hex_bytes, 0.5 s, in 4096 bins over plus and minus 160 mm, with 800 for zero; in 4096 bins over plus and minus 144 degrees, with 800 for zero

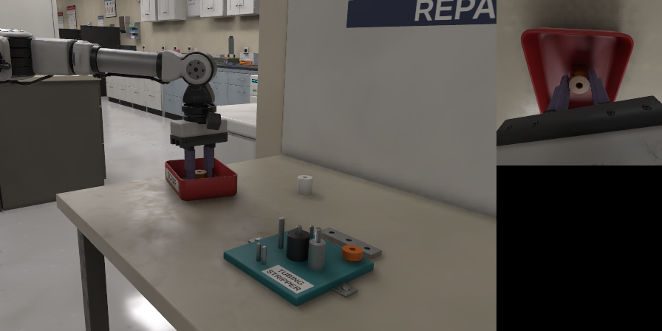R -97 263 872, 0 100 1, -78 1 -62, 31. Camera 292, 1 26 97, 100 -2 0

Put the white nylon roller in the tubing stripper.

8017FF7B980080080099B
